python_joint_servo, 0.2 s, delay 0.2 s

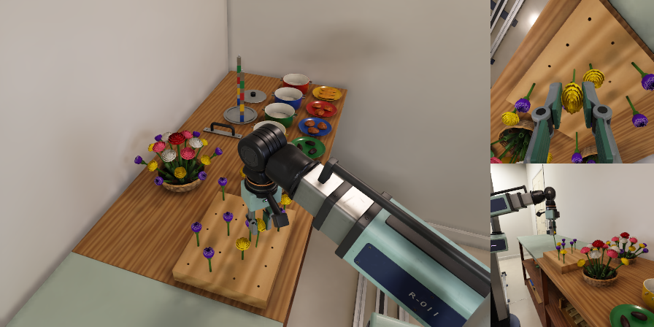R joints -67 102 37 37 -2 -101 23, 268 479 145, 4 0 -100, -69 73 -3, 22. Torso joints 653. Camera -258 335 773, 73 25 -64, 33 -94 1
arm.servo_j([-1.163, 1.779, 0.037, 0.037, -0.043, -1.763, 0.396])
arm.gripper.move(0.022)
torso.move(0.653)

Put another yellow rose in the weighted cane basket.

arm.servo_j([-1.019, 1.760, 0.040, 0.040, -0.158, -1.522, 0.385])
arm.gripper.move(0.020)
